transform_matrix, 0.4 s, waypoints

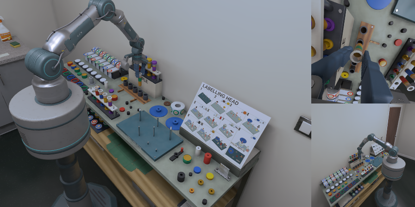R 668 98 1046, 0 0 -100, -100 5 0, 29. Base. Camera -286 -1028 1902, 57 56 -60, 71 -70 2
matrix: -0.052 -0.999 0.001 0.668 -0.999 0.052 -0.001 0.098 0.001 -0.001 -1.000 1.046; gripper: 0.029
base: 0.000 0.000 0.000

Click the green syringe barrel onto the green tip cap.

matrix: -0.052 -0.999 -0.002 0.600 -0.999 0.052 -0.001 0.145 0.001 0.002 -1.000 1.096; gripper: 0.000
